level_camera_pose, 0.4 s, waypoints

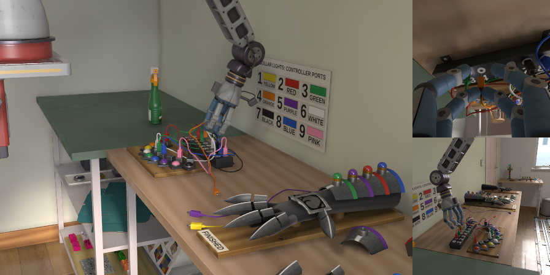R 24 378 1477, -40 92 -5, 16 1 -99, 27, tips 18 -21 147, 18 21 147, -18 7 144, -18 -9 145. Base. Camera 451, 0 26 96, 100 -1 0
R506594619460592495516501401027t500500500i500500500m500500500r500500500 B500500500

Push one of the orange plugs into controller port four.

R506597619461592496516502401027m500490495r499510495
